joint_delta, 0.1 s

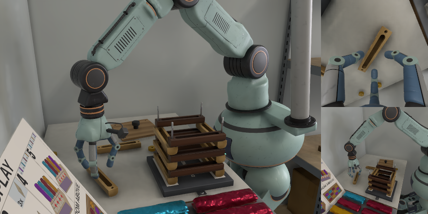R joints -19 39 85 -4 47 2, 518 184 55, -1 0 -100, 94 33 -1, 55, tips 0 -36 147, 31 18 147, -31 17 146. Torso joints 248. Base. Camera 537 885 444, -26 -92 -31, -96 27 0

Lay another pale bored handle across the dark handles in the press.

R501517503499479502501t500500500i501500499m500500500 B500500500
